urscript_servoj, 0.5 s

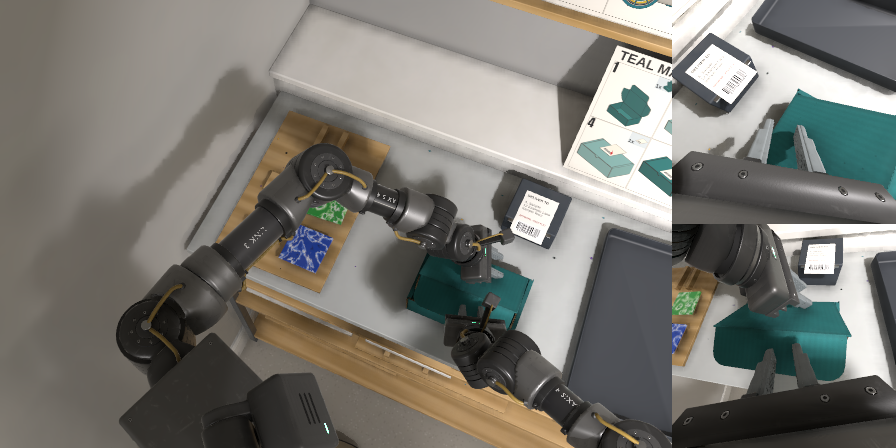R joints 83 21 -105 112 -42 -44 -54, 542 -15 165, 54 41 -74, 60 -80 0, 24. L joints 88 9 -121 75 -30 -12 -76, 675 19 119, 45 -34 -83, -76 -63 -15, 30. Torso joints 873. Base. Camera 69 -204 1574, 27 33 -90, 70 -71 -5
servoj([1.4406, 0.3689, -1.8316, 1.9576, -0.7379, -0.7626, -0.9415]) # right
rq_move(199) # right
servoj([1.5443, 0.1543, -2.1110, 1.3120, -0.5243, -0.2013, -1.3215]) # left
rq_move(186) # left
set_torso([0.873])
set_base([0.000, 0.000, 0.0000])

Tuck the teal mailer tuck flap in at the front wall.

servoj([1.4485, 0.3812, -1.8313, 2.0187, -0.7758, -0.7917, -0.8899]) # right
servoj([1.5400, 0.1517, -2.1124, 1.3094, -0.5241, -0.2007, -1.3218]) # left
rq_move(185) # left
set_base([0.000, 0.000, -0.0005])
